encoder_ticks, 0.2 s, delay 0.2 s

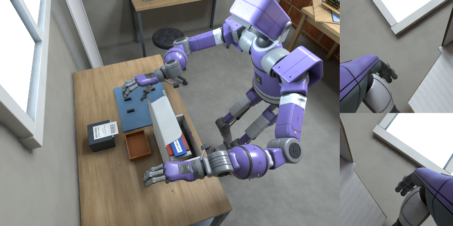R joints 93 30 -61 100 2 -65 65, 698 -76 207, 67 3 -74, 74 3 67, 80, tips 15 -1 124, 21 95 125, 4 95 125, -13 95 121. L joints 82 48 -33 75 66 -30 -7, 739 327 206, 65 -16 -74, -72 18 -67, 81, tips 15 1 124, 21 -95 126, 4 -95 125, -12 -95 122. Torso joints 401. Base. Camera 797 611 938, -23 -57 -79, -92 39 -2
3107,2393,1349,3185,2067,1314,2783,80,15,-1,124,21,95,125,4,95,125,-13,95,121,2984,2594,1675,2907,2793,1705,1970,81,15,1,124,21,-95,126,4,-95,125,-12,-95,122,401,0,0,2048

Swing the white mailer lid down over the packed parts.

3109,2373,1347,3171,2060,1309,2782,81,15,-1,124,21,95,125,4,95,125,-13,95,121,2985,2579,1674,2915,2753,1700,2003,81,15,1,124,21,-94,125,4,-94,125,-12,-95,122,401,0,0,2048
